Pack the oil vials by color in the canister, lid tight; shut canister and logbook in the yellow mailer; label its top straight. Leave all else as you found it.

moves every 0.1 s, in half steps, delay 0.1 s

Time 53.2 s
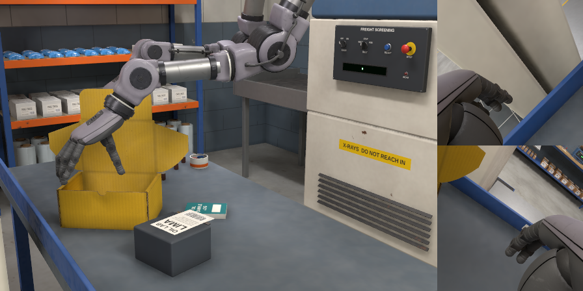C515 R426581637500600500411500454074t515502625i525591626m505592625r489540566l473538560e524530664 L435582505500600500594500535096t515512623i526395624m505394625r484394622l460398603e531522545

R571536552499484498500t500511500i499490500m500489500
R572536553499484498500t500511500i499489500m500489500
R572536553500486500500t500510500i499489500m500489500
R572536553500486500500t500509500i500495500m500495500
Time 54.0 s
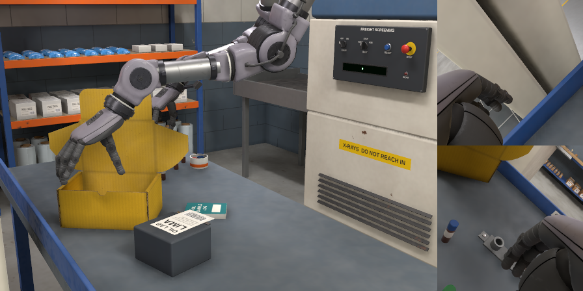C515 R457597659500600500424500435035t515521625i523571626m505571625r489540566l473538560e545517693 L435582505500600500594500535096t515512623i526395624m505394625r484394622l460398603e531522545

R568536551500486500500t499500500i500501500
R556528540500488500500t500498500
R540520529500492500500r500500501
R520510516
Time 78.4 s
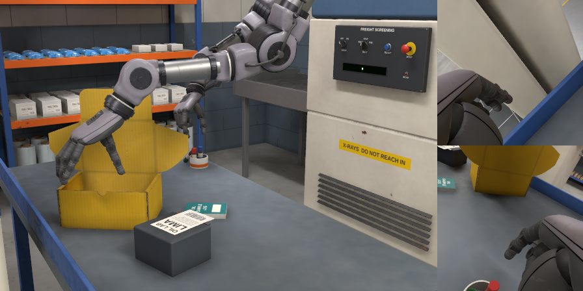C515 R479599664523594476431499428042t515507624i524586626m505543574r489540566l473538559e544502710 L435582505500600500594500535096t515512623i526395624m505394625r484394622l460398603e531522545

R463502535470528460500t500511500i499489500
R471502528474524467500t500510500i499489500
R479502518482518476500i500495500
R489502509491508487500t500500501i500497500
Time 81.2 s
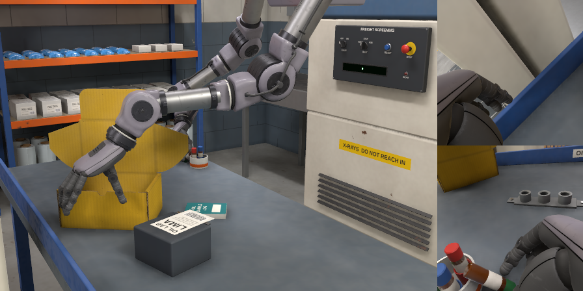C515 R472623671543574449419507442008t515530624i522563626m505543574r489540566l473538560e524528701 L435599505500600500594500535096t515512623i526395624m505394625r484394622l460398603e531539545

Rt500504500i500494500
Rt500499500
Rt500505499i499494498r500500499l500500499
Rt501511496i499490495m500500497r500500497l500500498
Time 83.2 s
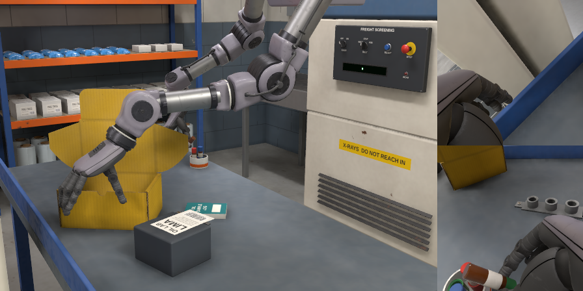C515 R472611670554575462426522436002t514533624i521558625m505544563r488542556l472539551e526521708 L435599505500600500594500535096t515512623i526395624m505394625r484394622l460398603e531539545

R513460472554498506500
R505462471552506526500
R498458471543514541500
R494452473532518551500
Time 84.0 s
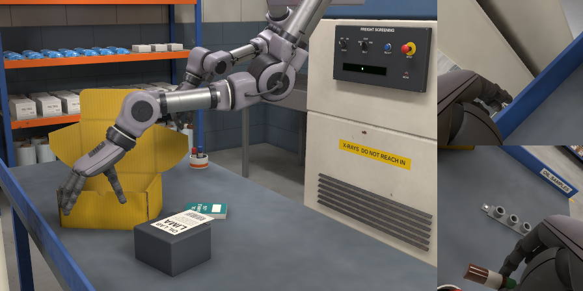C515 R471591664509599510407512466002t514533624i521558625m505544563r488542556l472539551e557520705 L435599505500600500594500535096t515512623i526395624m505394625r484394622l460398603e531539545

R525450524538510545500
R536460529545508540500
R546476527549504533500
R550492523556500524500
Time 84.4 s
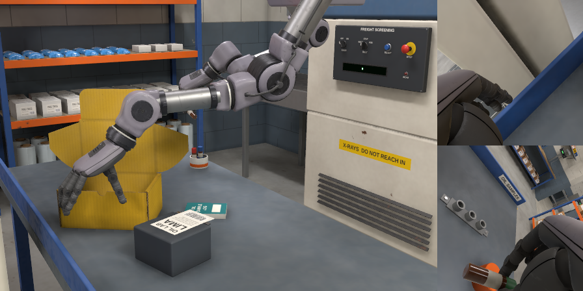C515 R476580670480590539404490473002t514533624i521558625m505544563r488542556l472539551e579519691 L435599505500600500594500535096t515512623i526395624m505394625r484394622l460398603e531539545

R555512512560496516500t505514495r500501499l500501500
R560532502561494511500
R560552490561492506500
R554564480559490507500
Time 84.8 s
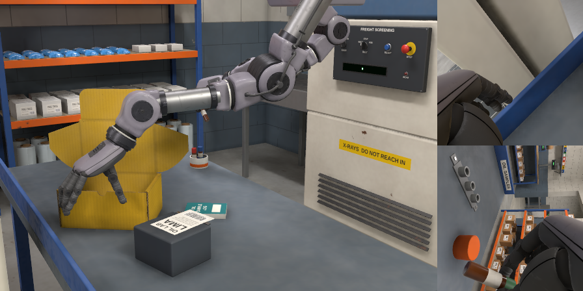C515 R488581673469563572406492466003t516533624i521558625m505544563r488543556l472540551e592517675 L435599505500600500594500535096t515512623i526395624m505394625r484394622l460398603e531539545

R545576466556484514500
R531580456551480520500
R515576453540474529500
R496564453527468538500
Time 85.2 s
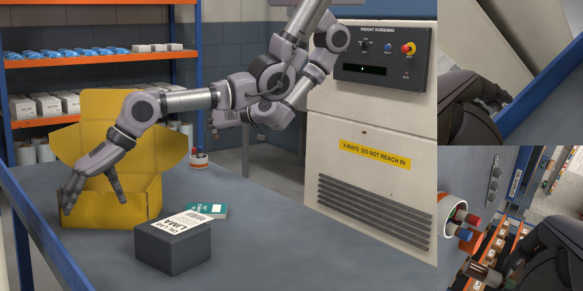C515 R496595665454525585412497453003t516533624i521558625m505544563r488543556l472540551e590524665 L435599505500600500594500535096t515512623i526395624m505394625r484394622l460398603e531539545

R480548461515462542500
R468534468508458545500
R469520482502464537500t502514496
R475510490498474527500
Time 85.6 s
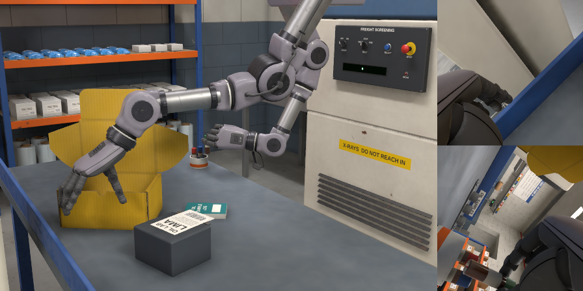C515 R490603656428498569433477430003t516533624i521558625m505544563r488543556l472540551e574536664 L435599505500600500594500535096t515512623i526395624m505394625r484394622l460398603e531539545

R486504497499488513500
hold
R498502501500500500500
hold
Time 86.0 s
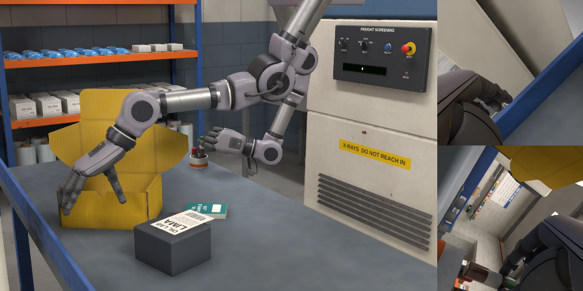C515 R488604655423492563441471425003t515533624i521558625m505544563r488543556l472540551e565540665 L435599505500600500594500535096t515512623i526395624m505394625r484394622l460398603e531539545

hold
R499504503507500496500
R498508504509500492500
R498512504506500494500
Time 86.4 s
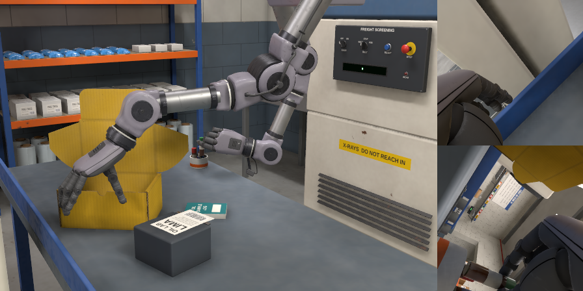C515 R487604655423492563441474424003t515533624i521558625m505544563r488543556l472540551e565540665 L435599505500600500594500535096t515512623i526395624m505394625r484394622l460398603e531539545

R500514500
hold
hold
hold
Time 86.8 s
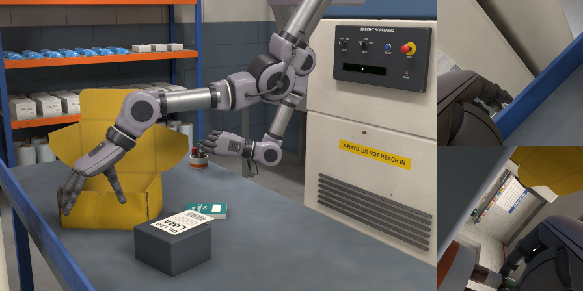C515 R487606655423492563440476423003t515533624i521558625m505544563r488543556l472540551e564540665 L435599505500600500594500535096t515512623i526395624m505394625r484394622l460398603e531539545

R500506500
R500514500
R498518501
R498520501
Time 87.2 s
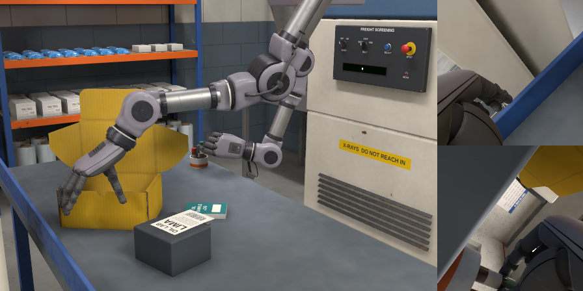C515 R487608656423492563440476423003t515533624i521558625m505544563r488543556l472540551e563541664 L435599505500600500594500535096t515512623i526395624m505394625r484394622l460398603e531539545

R500520500
R500520500
R500516500
R500512500
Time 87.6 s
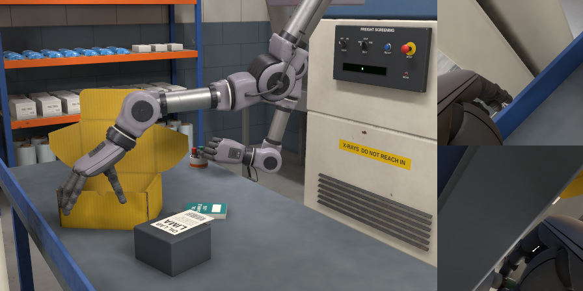C515 R487613656422492563440476423003t515533624i521558625m505544563r488543556l472540551e557543662 L435599505500600500594500535096t515512623i526395624m505394625r484394622l460398603e531539545

hold
R500502500
hold
hold
Rt502507498i499493498
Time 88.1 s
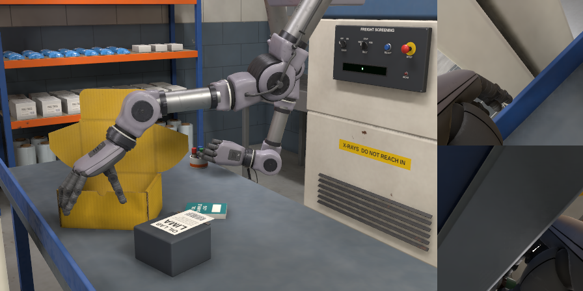C515 R487614656423492563440476423002t515533624i521558625m505544563r488543556l472540551e555544661 L435599505500600500594500535096t515512623i526395624m505394625r484394622l460398603e531539545

Rt501500500i500499500
R500498500t500499500i500501500
hold
R500498500t500499500i500501500
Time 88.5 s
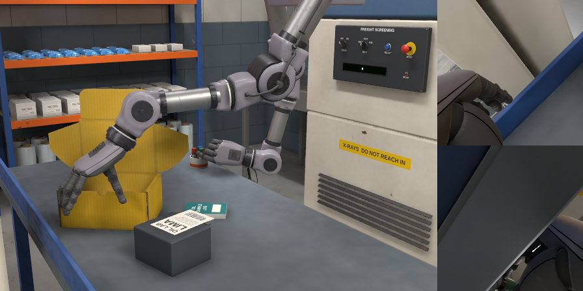C515 R487614656423492563440476423005t515532624i522559626m505544563r488543556l472540551e555544661 L435599505500600500594500535096t515512623i526395624m505394625r484394622l460398603e531539545

R500496500
Rt500495500i500505500m500500501
R500492500t500492500i501509500m500499505r500498505l500498504
R498462501t500492500i501509500m500498507r500499505l501497505
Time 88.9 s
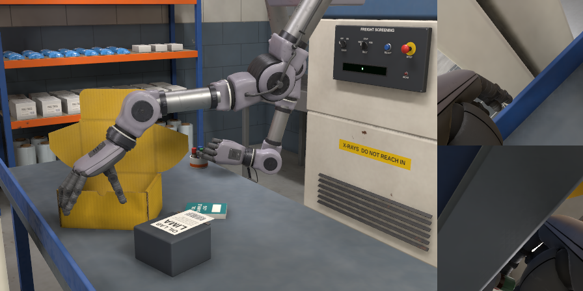C515 R487613656423492563440476423010t515529624i522562626m505544564r488543556l472540551e556544661 L435599505500600500594500535096t515512623i526395624m505394625r484394622l460398603e531539545

R500432500m500499507r500499505l501498506
R503444501i500503500m500500506r500499505l500499504
Rr500499505l500500503
Rr500499504l500500502
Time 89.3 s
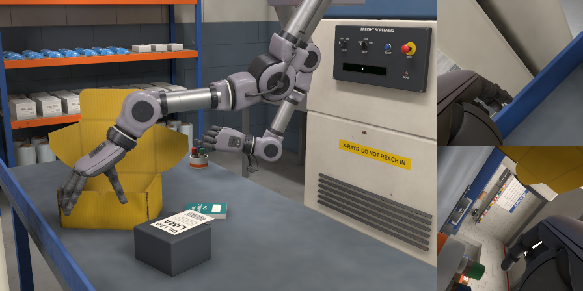C515 R487603656423493563440477424019t515522624i523570626m505543573r489541563l473537558e568538666 L436599505500600500594500535096t515512623i526395624m505394625r484394622l460398603e531539545

R500500500
hold
hold
Rm500500501
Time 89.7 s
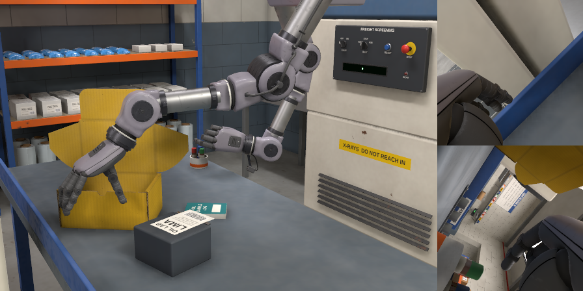C515 R487603656423492563440476423020t515522624i523571626m505543574r489540566l473537559e568538667 L435599505500600500594500535096t515512623i526395624m505394625r484394622l460398603e531539545

Ri500501500
Rt500493502i501509502m500501510
Rt500481502i502522502m500508530
Rt500472500i502526500m500534546
Rt501474497i502522497m500555538
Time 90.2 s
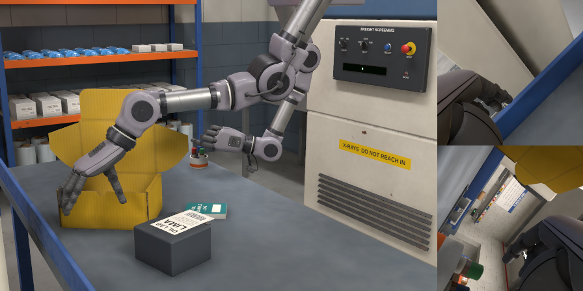C515 R487603656423492563440476423042t515509627i524587628m505546596r489540566l473537559e568538667 L435599505500600500594500535096t515512623i526395624m505394625r484394622l460398603e531539545

Ri501514496m500551519
Rm500531503
Rm500513499
hold
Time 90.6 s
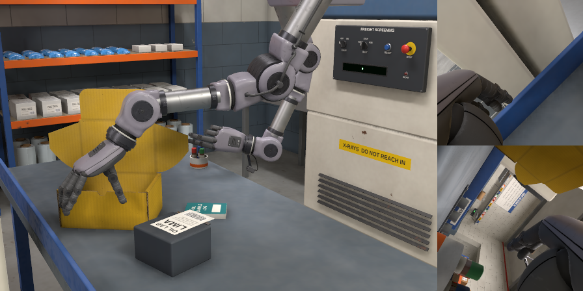C515 R487603656423492563440476423096t515489623i526602626m505603626r489540566l473537559e568538667 L435599505500600500594500535096t515512623i526395624m505394625r484394622l460398603e531539545

R500484500t500502501i500499500m500496500
R500452500t500504501i500498500m500494500
R501428502m500494500
R501422502t500506501i500502499m500496500
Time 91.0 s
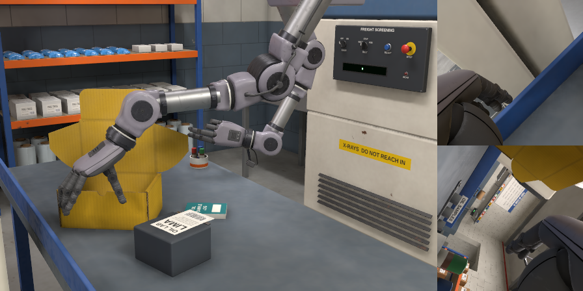C515 R487596656423492563440476424093t515491624i525596627m505601625r489540566l473537559e572536669 L435599505500600500594500535096t515512623i526395624m505394625r484394622l460398603e531539545

R499434498i500503498
R499466498i500504498
Rt500500501i501507498m500498500
R500500500t499504501i501505499m500496500r500500498l500500499
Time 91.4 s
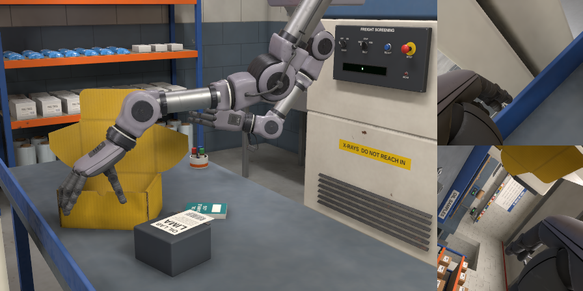C515 R487585656423493563440476424085t516496625i525595627m505598625r489540566l473537559e580529673 L435599505500600500594500535096t515512623i526395624m505394625r484394622l460398603e531539545

Rt499498499i501506498m500500501r500500501l500500501
Rt500500499i500501499m500501500r500500501l500500501
Rt500499499i500500499m500502500r500500501
Ri500502499
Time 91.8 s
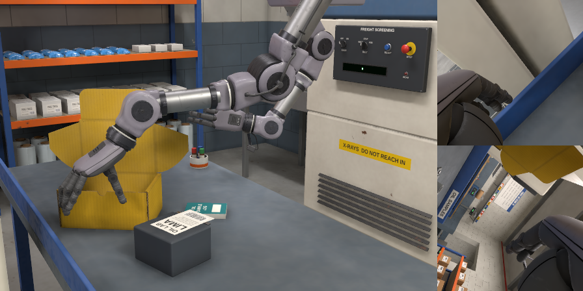C515 R487585656423492563440476423085t515496625i525596627m505597625r489540566l473537560e580529673 L435599505500600500594500535096t515512623i526395624m505394625r484394622l460398603e531539545

R500496500i500504498 L500496500
R500484500l500500499e500484500 L500484500e500486500
R500468500t500502500i501507498m500498500e500468500 L500468500e500468500
R500456500t500508501i501504499m500496500r500500498l500500498e501456502 L500454500e500458500
